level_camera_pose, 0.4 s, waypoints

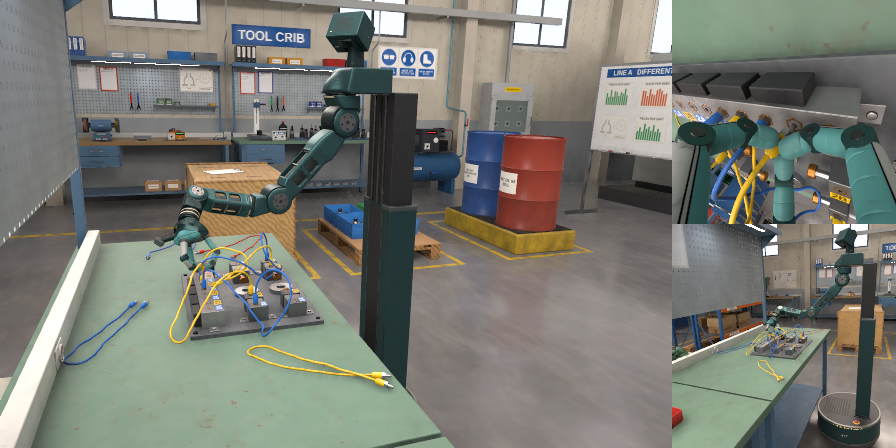R -372 492 1386, 34 86 -37, 38 24 89, 5, tips 0 -14 137, 4 2 130, -12 7 137. Base. Camera 1414, 1 24 97, 100 -2 0
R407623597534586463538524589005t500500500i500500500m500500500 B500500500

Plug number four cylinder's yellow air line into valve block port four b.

R405623598529591469537519591000t500509494i501499502m510492490
